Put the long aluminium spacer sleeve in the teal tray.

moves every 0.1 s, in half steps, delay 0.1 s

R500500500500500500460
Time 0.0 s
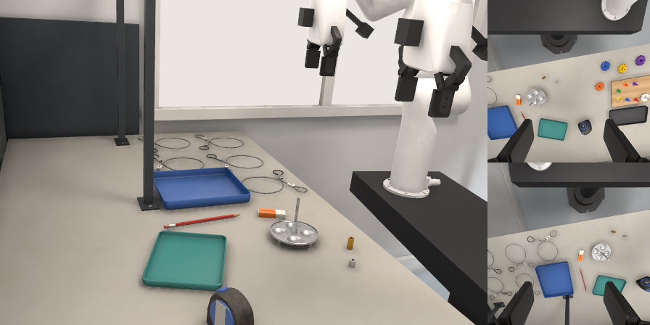C520 R542540508500600500518500402089e606496590 L568539427500600500518500402089e663485380

R500510489499500502460
R501524473500502506460
R503546450500504513466
R501562430498506518500
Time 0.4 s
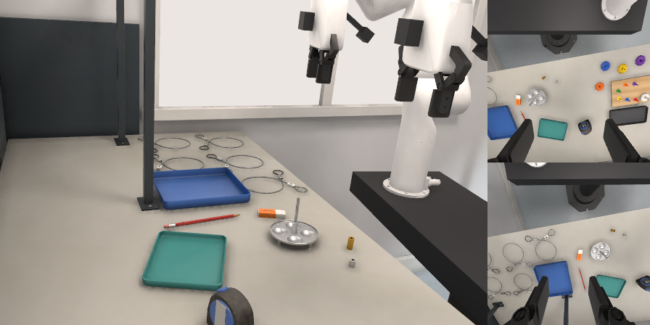C520 R542544503496600500517501401040e606495589 L568539427500600500518500402089e663485380

R499576419496506522500
R498584415496506524500
R499588413496506524500e500478447
R498590416496508524500e500476434
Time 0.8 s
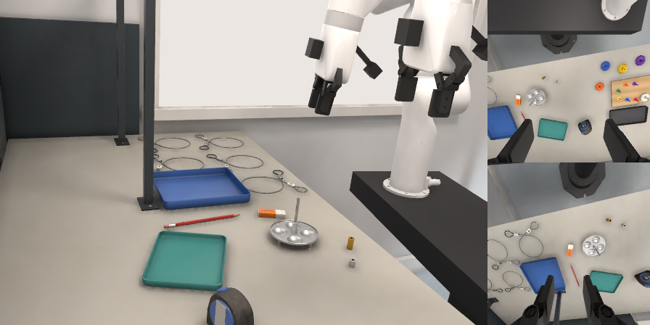C520 R542559487482598499513501401040e606491580 L568539427500600500518500402089e663485380

R495594418496508524500
R494596420495506526500
R492594427496506524500
R491590435494506523500
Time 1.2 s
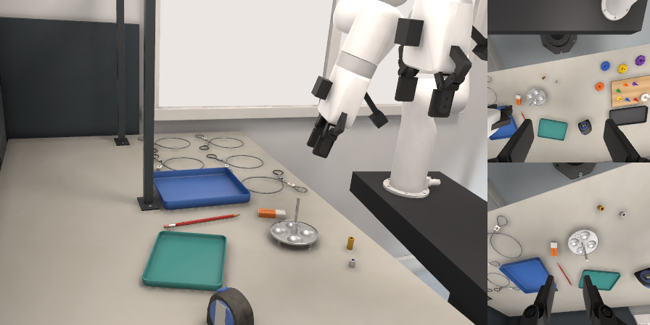C520 R541577472468595499508502400040e609485560 L568539427500600500518500402089e663485380

R491574448495504520500
R491558465495504515500
R493536478497502509500
hold
